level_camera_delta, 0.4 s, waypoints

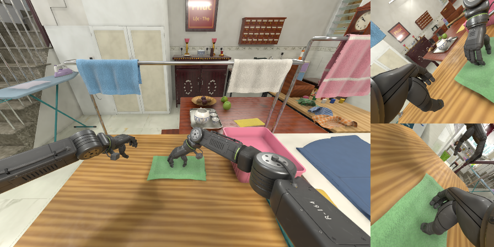R -35 530 456, -2 100 0, -100 -2 0, 44, tips 13 11 104, 17 68 105, 3 68 105, -10 68 102, -23 70 91. L -239 416 439, 9 97 24, -33 26 -91, 45, tips 12 -11 104, 18 -67 105, 4 -68 105, -11 -68 102, -24 -70 92. Base. Head 0 32. Camera 1329, 0 53 85, 100 0 0

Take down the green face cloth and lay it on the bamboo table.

R500502500500500500490t500505501i500494501m500494500r500495500l500494500 L500500500t500500500i500500500m500501500r500500500l500500500 E500500
